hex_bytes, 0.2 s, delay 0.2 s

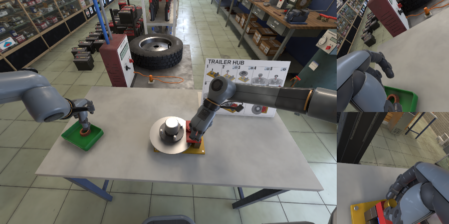R 133 516 316, 0 100 0, -71 0 -71, 11, tips 16 34 123, 25 62 124, 6 61 123, -14 42 56. L -320 446 350, 0 100 1, 29 1 -96, 29, tips 18 -16 108, 27 -78 109, 6 -44 75, -13 -40 66. Head -2 49. Camera 1483, 0 75 66, 100 0 0

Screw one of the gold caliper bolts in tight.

80780D7FA7FD7FDCEFFFF800800800800800800800800800800800800800800800800800800B2B800800800800800800800800800800800800800800
